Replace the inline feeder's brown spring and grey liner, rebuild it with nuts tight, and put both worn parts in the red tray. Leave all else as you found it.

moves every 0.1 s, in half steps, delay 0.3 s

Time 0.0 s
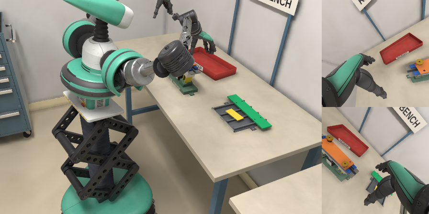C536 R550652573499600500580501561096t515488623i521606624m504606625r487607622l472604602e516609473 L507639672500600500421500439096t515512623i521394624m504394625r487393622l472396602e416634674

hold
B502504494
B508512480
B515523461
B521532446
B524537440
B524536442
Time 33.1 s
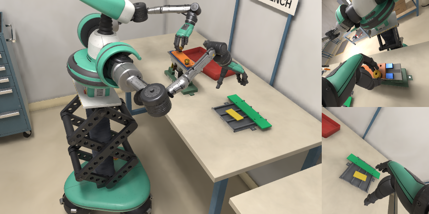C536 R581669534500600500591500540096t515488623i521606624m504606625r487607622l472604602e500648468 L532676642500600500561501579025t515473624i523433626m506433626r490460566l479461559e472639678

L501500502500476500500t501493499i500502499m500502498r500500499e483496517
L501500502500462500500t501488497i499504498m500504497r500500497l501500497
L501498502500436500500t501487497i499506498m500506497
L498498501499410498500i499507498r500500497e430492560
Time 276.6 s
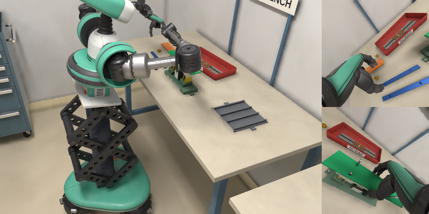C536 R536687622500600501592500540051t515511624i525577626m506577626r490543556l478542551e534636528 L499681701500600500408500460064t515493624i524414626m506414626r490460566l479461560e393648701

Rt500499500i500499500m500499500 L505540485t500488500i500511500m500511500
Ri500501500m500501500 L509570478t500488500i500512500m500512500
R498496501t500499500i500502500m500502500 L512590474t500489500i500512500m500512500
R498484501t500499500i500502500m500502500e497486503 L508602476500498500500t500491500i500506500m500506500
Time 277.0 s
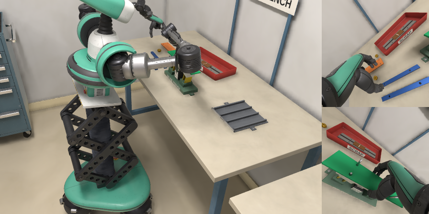C536 R536687622500600501592500540052t515511624i524577626m506577625r490543556l478542551e534637528 L499683700500600500408500460058t515490624i524417626m506417626r490460566l479461560e393648701

R499468498t500498500i500503500m500503500 L506600483t500498500i500505500m500505500
R505452490t500494500i500508500m500508500r500498503l500499503 L503578490t500497500
R511442477t500496500r500497504 L500554496t500497499i500503499m500503499
R524438451t500499500i499505500r500498506l501498506 L499530498t501485496i499508498m500508497r500500498l500500498
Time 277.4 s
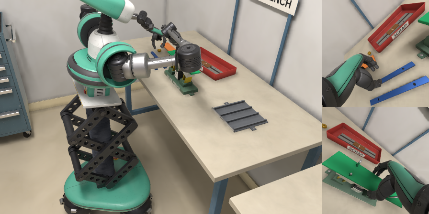C536 R536686622500600500592500540056t515508624i524579626m506580626r490543556l478542551e534636528 L501702695500600500408500460032t515477624i524430626m506430626r490460566l479461560e394649701

R536440425t500502500r500500504l501499503 L500516500t500499500i500501500m500501500r500500501l500501500
R546450406r500500503e478494406 Lt500492498i499504499m500504499r500500499l500500499
R549462401498500501500r500500502l500500502e474500405 Lt499506502i500496501m500496501r500500501l500500501
R550468398r500500502e469510403
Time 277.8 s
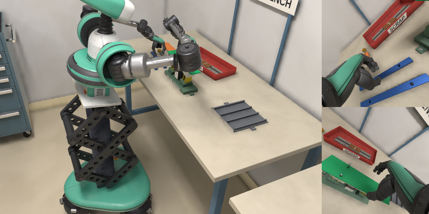C536 R540674616500600501592499540067t515505624i524587626m506587626r490540561l478540555e532632522 L501712695500600500409500460018t516469622i523436624m506436624r490460565l479461559e396651702

R550476398r500500502e465518411
R552478398r500500502l500500502e459520411
R551482396e455522418
R551486396e453524426
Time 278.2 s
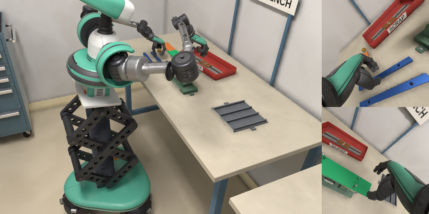C536 R550666595500600500592500540066t515506624i524587626m506587626r490541564l478540558e527632503 L501713695500600500409500460025t515473624i523433625m506433625r490460566l478461560e396651702

R551488396l501499501e454522438
R551492396e451520443
R552496398
R552498398
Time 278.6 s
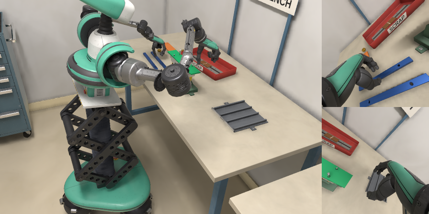C536 R561663574500600500592500540066t515506624i524587626m506587626r490540566l478540559e518637485 L501712695500600500409500460026t515474624i523432625m506432625r490460566l478461560e396651702

R552502398
R550510398
R546514406
R535520427
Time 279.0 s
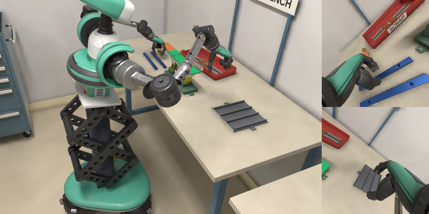C536 R572662553500600500592500540066t515506624i524587626m506587626r490540566l479539560e509642474 L501713695500600500409500460026t515474624i523432625m506432625r490460566l478461560e396651702

R523522453
R513520476497500499500 L500500500
R505514492
hold
